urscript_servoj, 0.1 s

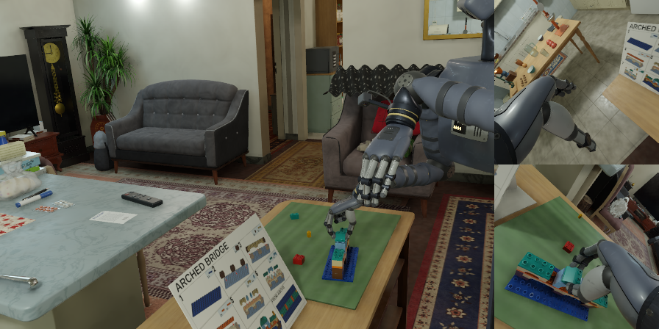R joints -27 13 -7 129 -23 -75 56, 359 -281 120, 6 0 -100, 77 -64 5, 26, tips 15 26 124, 24 66 125, 6 67 125, -10 42 56, -22 42 51. L joints 95 41 -81 118 61 -105 96, 532 162 445, 0 0 -100, -91 -42 0, 96, tips 15 12 123, 21 -106 124, 4 -106 125, -13 -107 122, -28 -104 102. Torso joints 779. Base. Camera 1082 935 792, -31 -90 -29, -94 35 -6
servoj([-0.4629, 0.2254, -0.1244, 2.2530, -0.3974, -1.3069, 0.9714]) # right
rq_move(187) # right
set_thumb([0.015, 0.026, 0.124]) # right
set_index([0.024, 0.066, 0.125]) # right
set_middle([0.006, 0.067, 0.125]) # right
set_ring([-0.010, 0.042, 0.056]) # right
set_little([-0.022, 0.042, 0.051]) # right
servoj([1.6537, 0.7168, -1.4190, 2.0667, 1.0602, -1.8260, 1.6674]) # left
rq_move(0) # left
set_thumb([0.015, 0.012, 0.123]) # left
set_index([0.021, -0.106, 0.124]) # left
set_middle([0.004, -0.106, 0.125]) # left
set_ring([-0.013, -0.107, 0.122]) # left
set_little([-0.028, -0.104, 0.102]) # left
set_torso([0.779])
set_base([0.000, 0.000, 0.0000])

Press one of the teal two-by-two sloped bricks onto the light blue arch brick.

servoj([-0.4621, 0.2228, -0.1265, 2.2368, -0.4020, -1.2938, 0.9773]) # right
rq_move(227) # right
set_thumb([0.018, 0.056, 0.113]) # right
set_index([0.021, 0.049, 0.120]) # right
set_middle([0.005, 0.053, 0.119]) # right
set_ring([-0.011, 0.042, 0.056]) # right
servoj([1.6536, 0.7162, -1.4193, 2.0657, 1.0600, -1.8258, 1.6669]) # left
set_base([0.000, 0.000, 0.0001])
